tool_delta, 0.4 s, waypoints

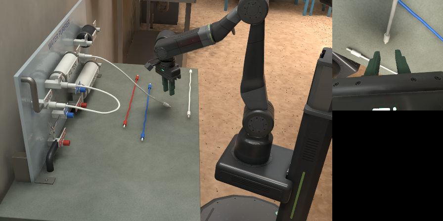R 48 807 1505, 10 99 7, -61 0 79, 30. Base. Camera 890, 2 52 86, 100 -5 0

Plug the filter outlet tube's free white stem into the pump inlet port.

R502496524502505522500 B500500500
